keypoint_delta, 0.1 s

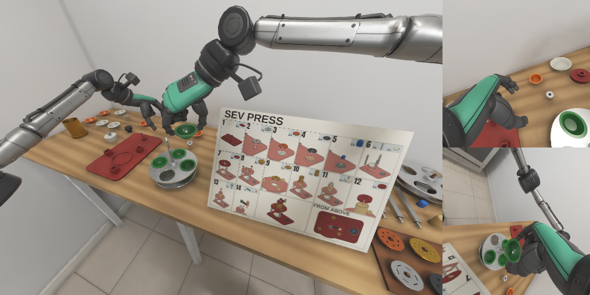R -88 200 311, -13 94 31, -94 -1 -35, 36, tips 15 11 124, 15 81 125, 7 44 70, -10 41 62, -21 39 56. L -250 303 525, 31 95 -8, -24 0 -97, 63, tips 15 -8 124, 24 -86 125, 6 -86 125, -9 -40 66, -22 -39 59. Base. Head 0 32. Camera 437, 0 64 77, 100 0 0

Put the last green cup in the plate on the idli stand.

R459550501482500497510500505t500503500i500497500m500500500r500500500l500500500 L500501500499499495502499504t500500500i500500500m500500500r500500500l500500500 B500500500
